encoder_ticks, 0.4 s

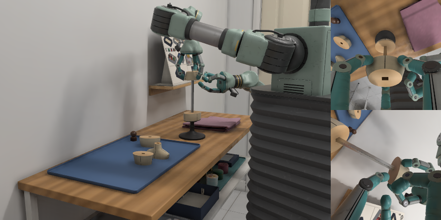R joints 29 14 -32 120 -131 54 147, 474 94 1073, 35 94 0, 0 0 100, 10, tips 0 0 147, 16 10 108, -17 10 108. L joints 110 31 -93 98 -111 116 -33, 489 138 1107, -1 -1 -100, 49 -87 0, 57, tips 0 34 146, 30 -19 146, -34 -20 146. Torso joints 380. Base. Camera -539 1095 1228, 77 -61 -19, -62 -78 -1
2376,2204,1680,3414,552,2659,3716,10,0,0,147,16,10,108,-17,10,108,3296,2405,988,3157,789,3369,1674,57,0,34,146,30,-19,146,-34,-20,146,380,0,0,2048

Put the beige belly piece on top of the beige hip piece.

2384,2197,1679,3413,540,2666,3725,10,0,0,146,16,9,108,-17,10,109,3293,2406,988,3161,787,3366,1678,44,0,35,146,30,-19,146,-34,-20,146,380,0,0,2048
